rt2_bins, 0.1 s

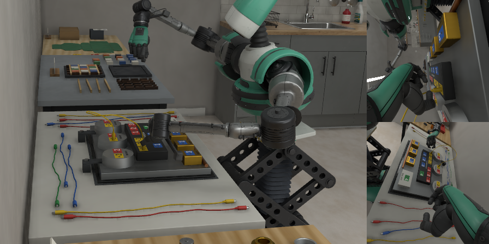R 405 -373 263, -14 -15 -98, 35 92 -19, 12, tips 17 28 106, 18 66 108, 6 44 74, -10 40 66, -21 39 60. L 484 139 100, 44 -68 -58, 75 63 -17, 12, tips 17 -28 107, 17 -66 108, 7 -44 74, -10 -40 64, -22 -39 59. Base. Camera 810 1820 680, -24 -93 -29, -97 24 4

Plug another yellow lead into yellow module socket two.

0 128 128 128 128 128 128 224 128 128 128 128 128 128 128 128 128 128 128 128 128 128 128 123 133 140 141 137 133 224 128 128 128 128 128 128 128 128 128 128 128 128 128 128 128 128 128 128
